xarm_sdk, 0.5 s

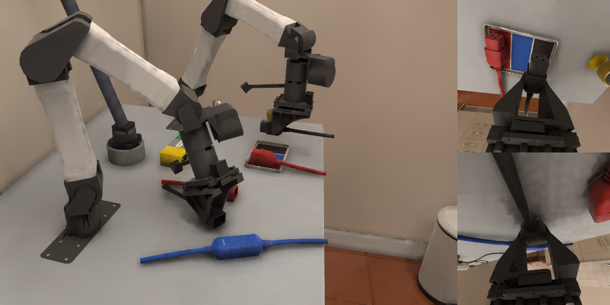R 308 -205 822, 43 -24 -87, 46 89 -2, 38. L 382 155 877, 1 -4 -100, 2 100 -4, 29. Camera 523 -865 1358, -23 85 -48, 96 27 2
right.set_servo_cartesian([308.4, -204.6, 821.6, -178.8, 29.3, 153.0])
right.set_gripper_position(426)
left.set_servo_cartesian([382.3, 155.1, 876.9, -177.9, 0.6, 178.9])
left.set_gripper_position(332)

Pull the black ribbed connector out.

right.set_servo_cartesian([311.2, -204.9, 814.1, -179.1, 30.3, 152.9])
right.set_gripper_position(312)
left.set_servo_cartesian([379.8, 160.3, 866.5, -179.1, 0.0, 178.1])
left.set_gripper_position(218)
